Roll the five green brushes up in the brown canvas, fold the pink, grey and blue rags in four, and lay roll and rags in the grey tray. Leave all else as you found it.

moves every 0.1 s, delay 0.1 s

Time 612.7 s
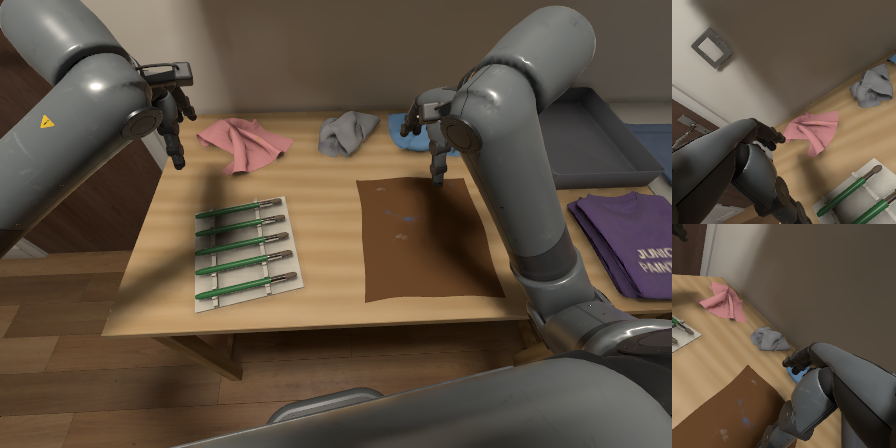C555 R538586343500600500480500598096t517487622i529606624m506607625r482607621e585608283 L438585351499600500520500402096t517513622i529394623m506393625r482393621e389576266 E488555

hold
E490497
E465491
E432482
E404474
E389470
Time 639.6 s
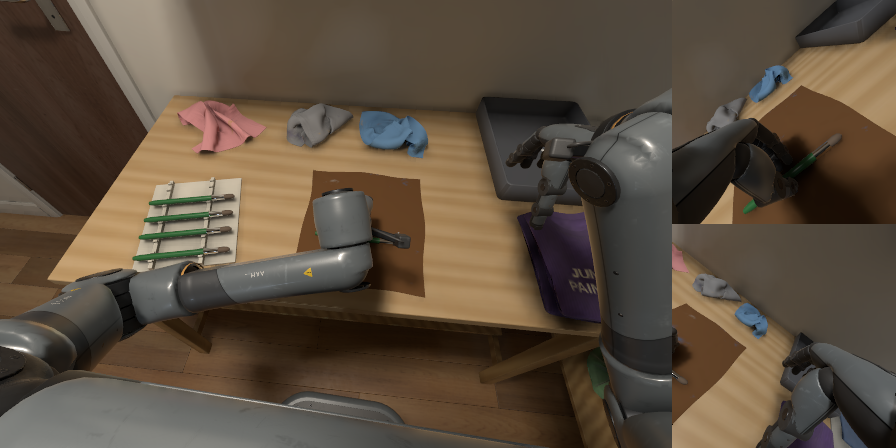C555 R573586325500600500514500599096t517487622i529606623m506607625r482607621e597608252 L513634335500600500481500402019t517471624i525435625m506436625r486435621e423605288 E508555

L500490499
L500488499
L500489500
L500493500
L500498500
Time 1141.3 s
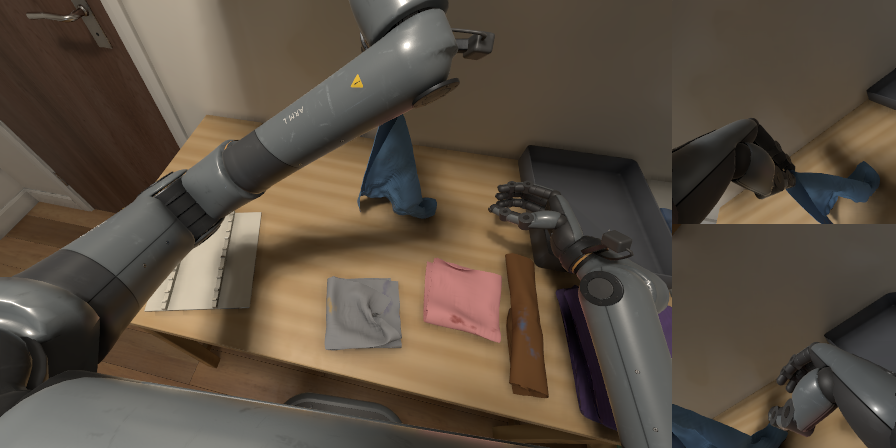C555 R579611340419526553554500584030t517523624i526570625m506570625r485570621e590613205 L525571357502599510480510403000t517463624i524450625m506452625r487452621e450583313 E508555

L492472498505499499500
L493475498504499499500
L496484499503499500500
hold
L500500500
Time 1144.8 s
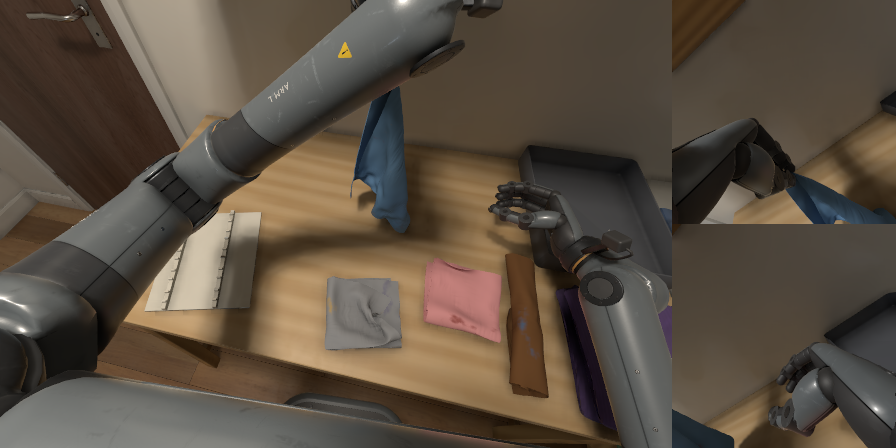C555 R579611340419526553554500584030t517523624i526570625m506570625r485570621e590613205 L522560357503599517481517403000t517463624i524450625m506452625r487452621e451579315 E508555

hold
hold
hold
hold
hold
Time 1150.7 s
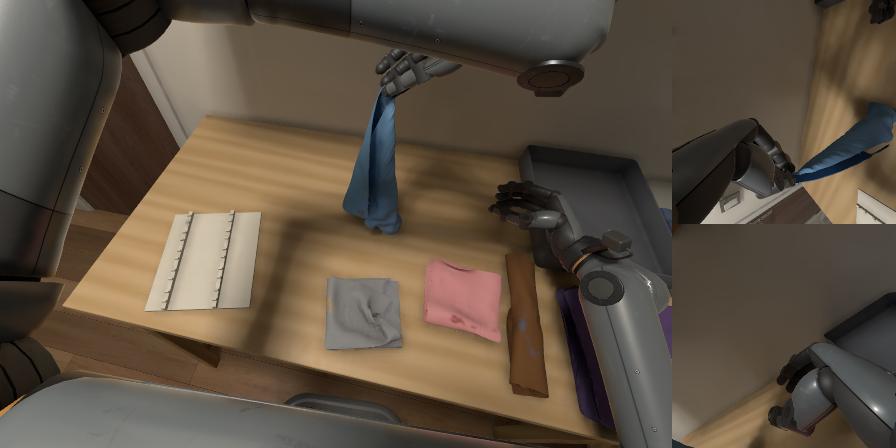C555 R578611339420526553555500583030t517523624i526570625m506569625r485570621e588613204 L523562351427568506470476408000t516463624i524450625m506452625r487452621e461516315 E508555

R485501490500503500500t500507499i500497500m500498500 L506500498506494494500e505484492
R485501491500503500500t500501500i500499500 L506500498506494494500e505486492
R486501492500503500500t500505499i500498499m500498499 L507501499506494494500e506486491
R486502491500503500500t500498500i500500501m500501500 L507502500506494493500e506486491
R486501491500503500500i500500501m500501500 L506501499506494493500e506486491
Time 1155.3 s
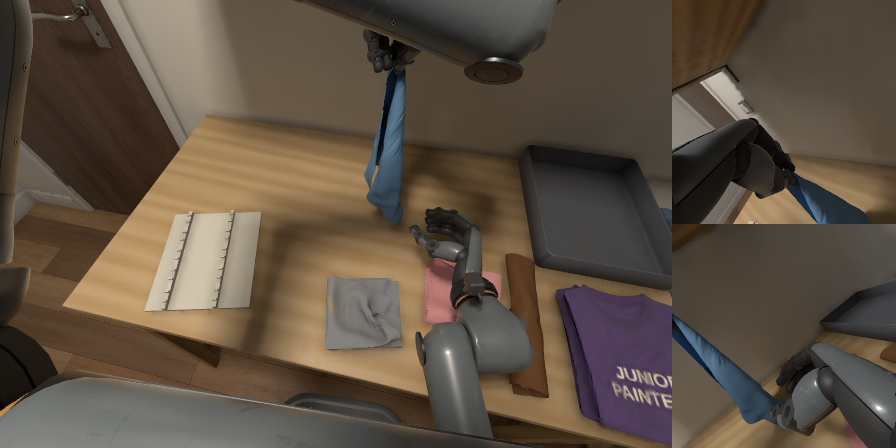C555 R543614329437526573576500565026t517526623i525568624m506568625r486568621e547612189 L523558363491596525555526421000t517463624i524450625m506452625r487452621e454505309 E508555

hold
hold
hold
hold
hold
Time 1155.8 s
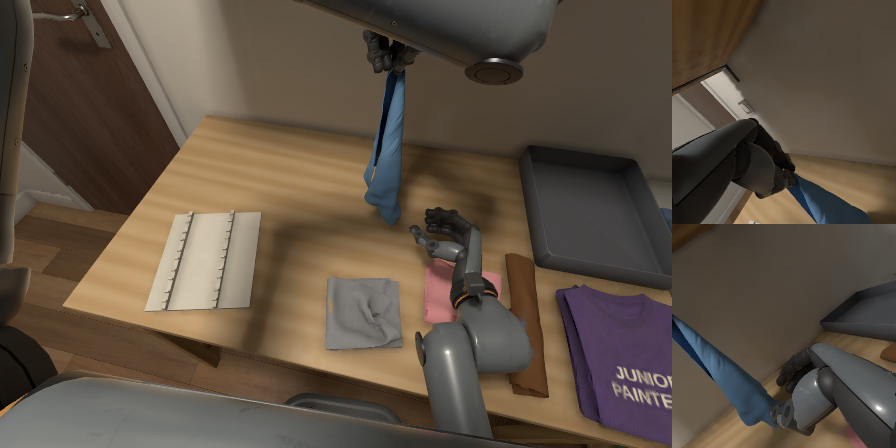C555 R543614329437526573576500565026t517526623i525568624m506568625r486568621e547613189 L523559363490596525555526421000t517463624i524450625m506452625r487452621e454505309 E508555

hold
hold
L500499500500500499500
hold
hold
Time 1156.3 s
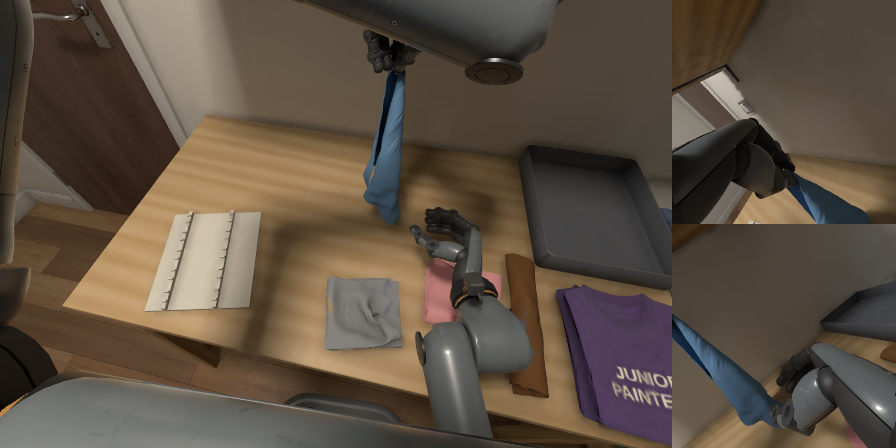C555 R543614329437526573576500565026t517526623i525568624m506568625r486568621e547613189 L523558363491596525555526421000t517463624i524450625m506452625r487452621e454505309 E508555

hold
hold
hold
hold
hold
L500500500
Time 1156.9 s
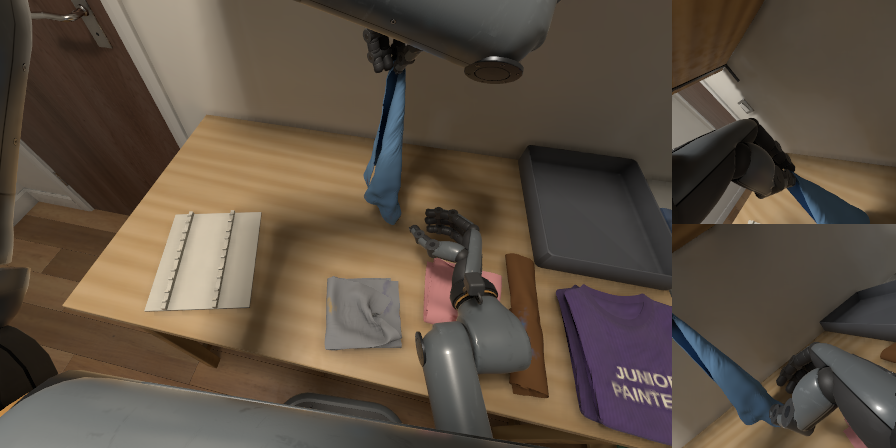C555 R543614329437526573576500565026t517526623i525568624m506568625r486568621e547613189 L523558363491596525555526421000t517463624i524450625m506452625r487452621e454505309 E508555

hold
L501499500500500501500
L503495501502502502500
L505492501503504503500
L505491501503505504500
L505490501504505504500
L506490501504505504500
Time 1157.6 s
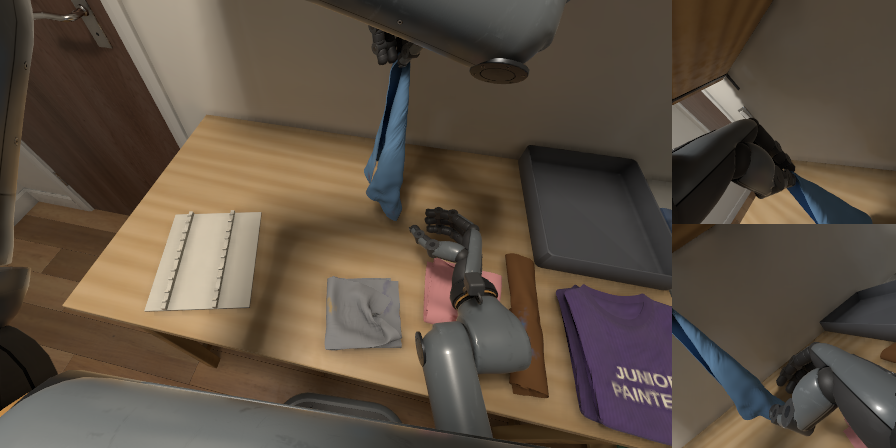C555 R543614329437526573576500565026t517526623i525568624m506568625r486568621e547613189 L525555364488595530549532419000t517463624i524450625m506452625r487452621e456503308 E508555

L506490502504505504500
L505490502504504504500
L505490501504505504500
L505491501503505503500
L505492501503504503500
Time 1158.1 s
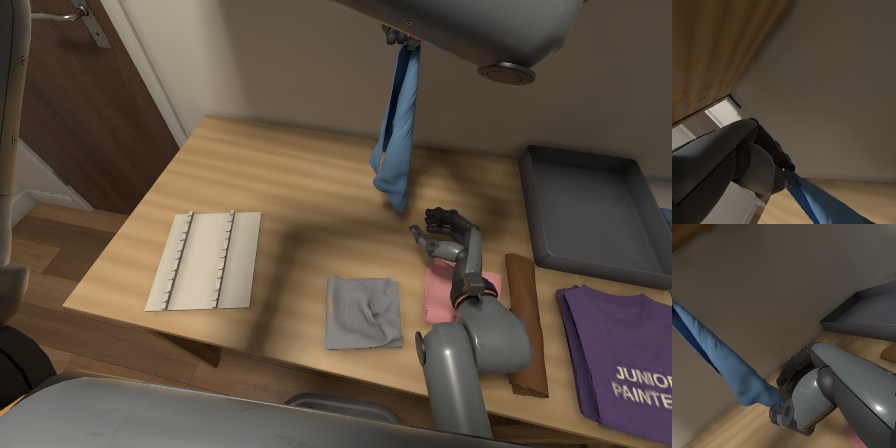C555 R543614329437526573576500565026t517526623i525568624m506568625r486568621e547613189 L528549365484591538538541417000t517463624i524450625m506452625r487452621e457502307 E508555

L503496501
hold
hold
hold
hold
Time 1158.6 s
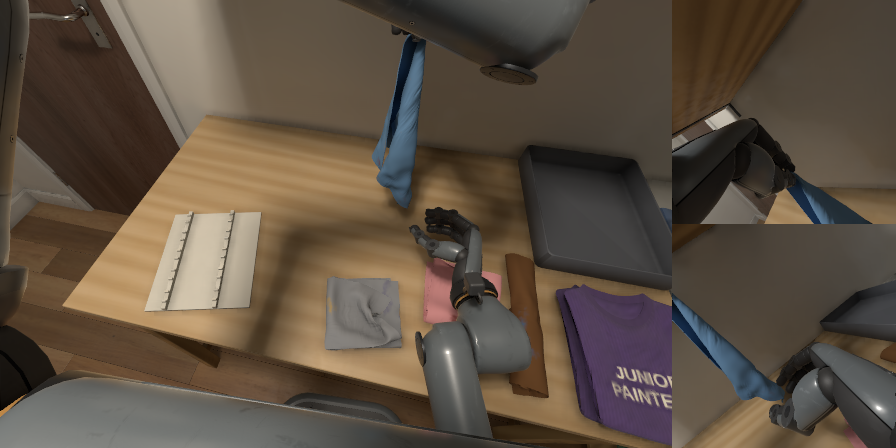C555 R543614329437526573576500565026t517526623i525568624m506568625r486568621e547613189 L529548365483590540535544417000t517463624i524450625m506452625r487452621e458501307 E508555

hold
hold
hold
hold
hold
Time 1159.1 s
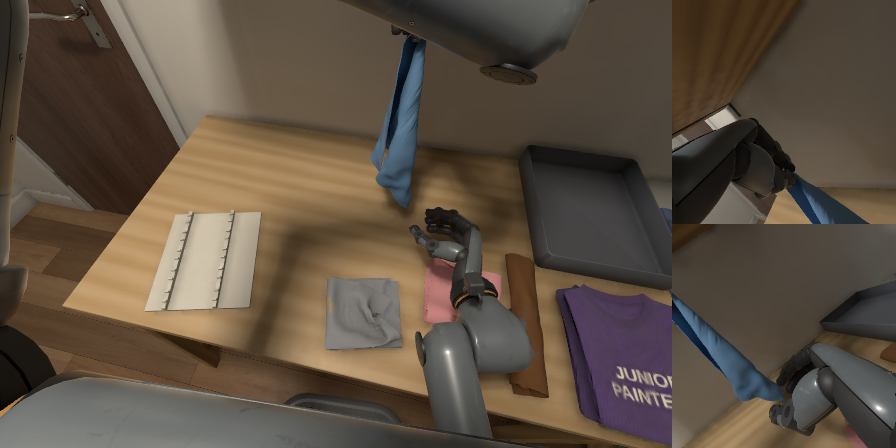C555 R543614329437526573576500565026t517526623i525568624m506568625r486568621e547613189 L529548365483590540535544417000t517463624i524450625m506452625r487452621e458501307 E508555

hold
hold
hold
hold
hold
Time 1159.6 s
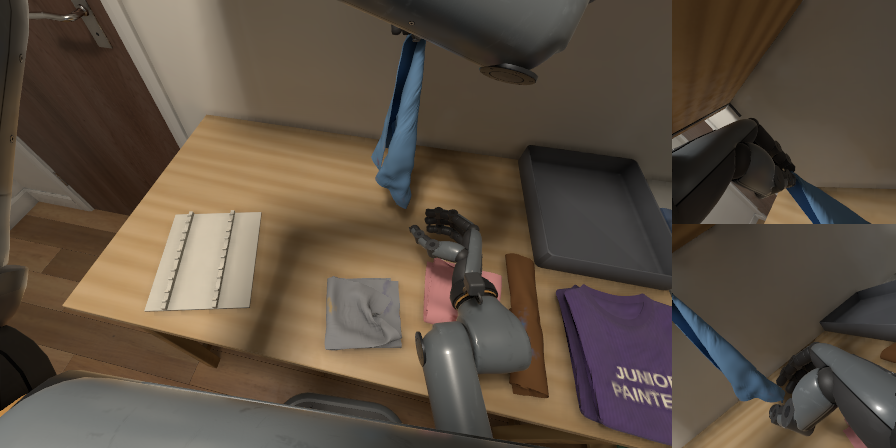C555 R543614329437526573576500565026t517526623i525568624m506568625r486568621e547613189 L529548365483590540535544417000t517463624i524450625m506452625r487452621e458501307 E508555

hold
hold
hold
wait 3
Re507501500
Re517502500
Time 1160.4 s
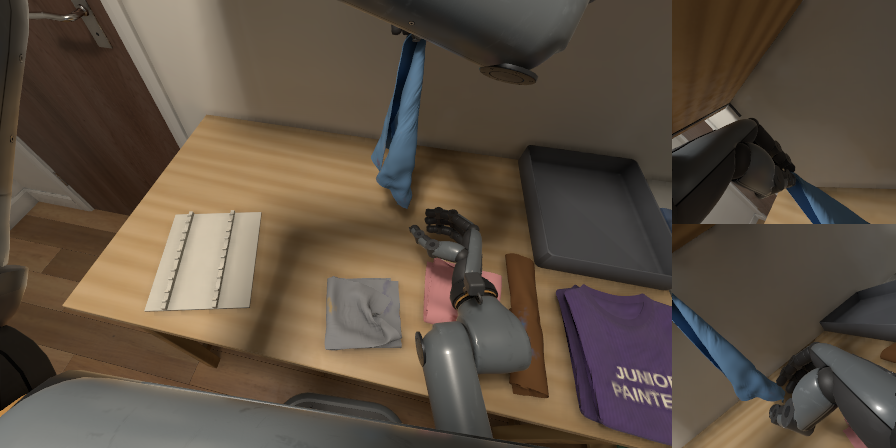C555 R543614329437526573576500565026t517526623i525568624m506568625r486568621e548613189 L529548365483590540535544417000t517463624i524450625m506452625r487452621e458501307 E508555

Re523502500
R499500500e524502501
Re525502502
Re526501502
R500500499e519499501 L502499498500498500500
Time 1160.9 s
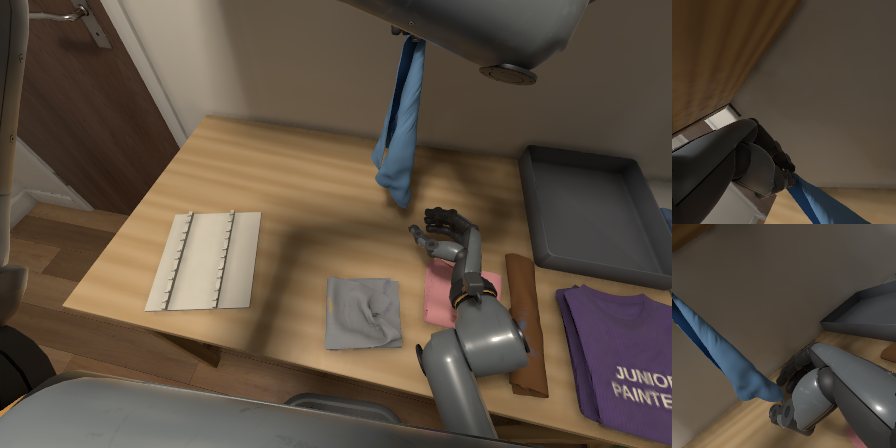C555 R543614329437526573576500565026t517526623i525568624m506568625r486568621e562614190 L529548365483590540535544417000t517463624i524450625m506452625r487452621e458501307 E508555

R499500498e506499499 L505500496501495501500
R498501497500501500500e496499497 L508501494501492501500e521497494
R498501497500502500500e491498496 L509502493501491501500e525493489
R498500497500502500500e491498496 L508501492501491501500e526492487
R497500497500502500500e493498497 L508501493501491500500e525493486
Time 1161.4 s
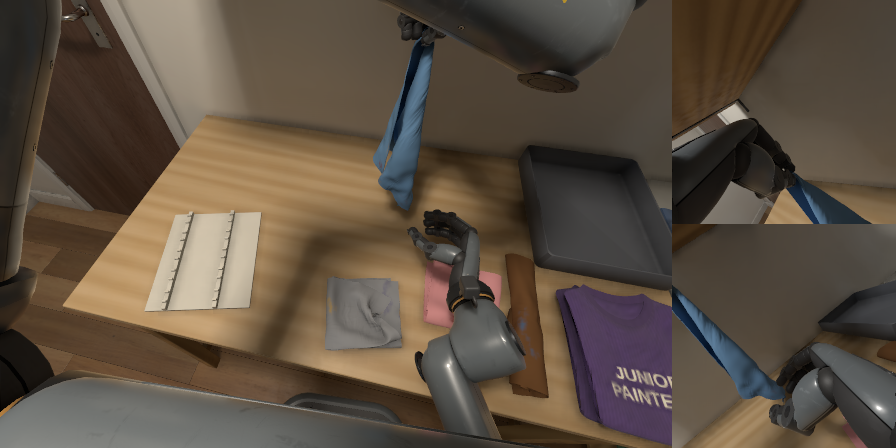C555 R542614327439526575577500563026t517526623i525568624m506568625r486568621e560613189 L533548362476589539546546424000t517463624i524450625m506452624r487452621e469499303 E508555

R497500497500502500500e494498497 L508501493500491500500e526495485
R498501497e494498497 L508501493500491501500e526497485
R498501497500501500500e495498497 L508501493501491501500e526499485
R498500497500502500500e495498497 L509500493501491500500
R498500498500502500500e495498497 L507503495500493499500
